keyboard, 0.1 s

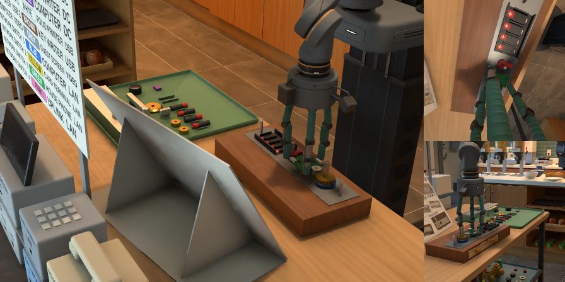R 204 671 1129, 0 100 0, 5 0 100, 69. Camera 1567, 0 49 87, 100 -1 0

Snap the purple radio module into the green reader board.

> r13
